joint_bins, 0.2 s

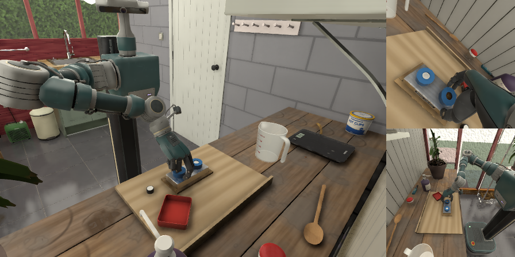R joints 106 45 -118 126 -128 62 -95, 484 -71 63, -2 1 -100, 99 17 -2, 55, tips 15 12 125, 24 81 125, 6 82 126, -10 41 66, -22 39 60. Torso joints 622. Base. Camera 927 -426 507, -65 61 -45, 67 74 3

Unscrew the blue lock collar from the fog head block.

119 100 140 120 142 192 209 147 128 128 128 128 128 128 128 128 128 128 128 128 128 128 128 128 128 128 128
